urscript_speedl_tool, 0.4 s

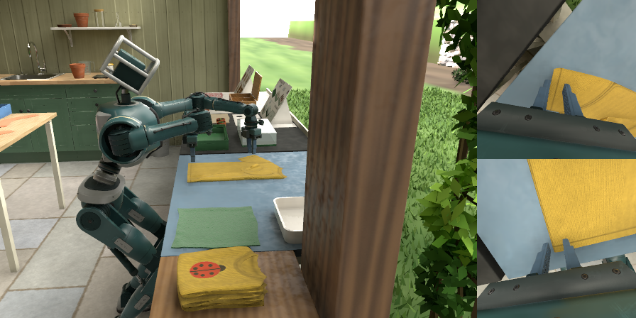R -224 625 1804, 0 100 -5, 8 -5 -100, 26. L 65 621 1907, 3 100 -4, 59 -5 -80, 26. Base. Camera 1454, 0 33 94, 100 1 0

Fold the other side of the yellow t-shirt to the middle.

speedl(in_tool([0.000, -0.002, 0.019, 0.00, 0.00, 0.00]), a=5) # right
rq_move(195) # right
speedl(in_tool([0.000, -0.001, 0.019, 0.00, 0.00, 0.00]), a=5) # left
rq_move(195) # left
set_base([0.000, 0.000, 0.000])
